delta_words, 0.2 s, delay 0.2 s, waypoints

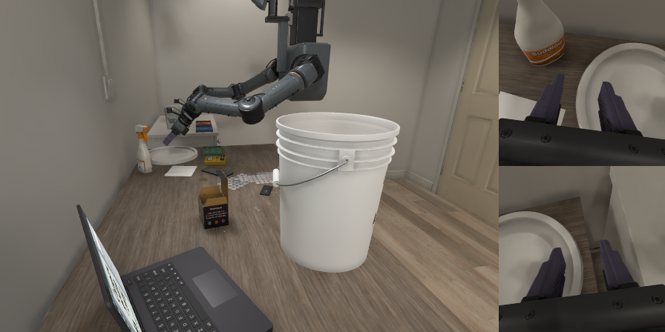R -448 362 1696, -67 74 -9, -14 -1 99, 46. L -406 362 1388, -67 74 -6, -9 0 100, 46. Base. Camera 489, 0 33 94, 100 0 0

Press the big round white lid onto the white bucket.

R left 17 down 10 near 12 tipright 1 L left 21 down 10 away 9 ccw 2 B500500500
